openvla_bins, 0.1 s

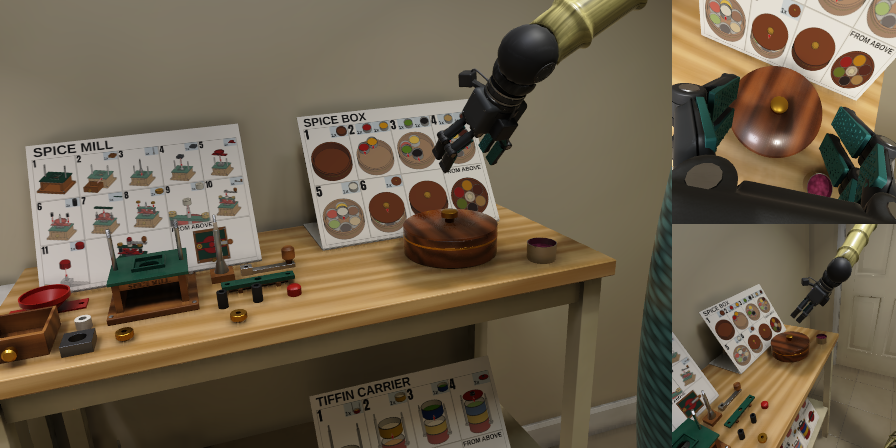R 236 -126 1027, -22 55 81, 92 -17 36, 90. Camera 426, -7 -95 -31

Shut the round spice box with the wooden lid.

129 127 126 128 128 128 204
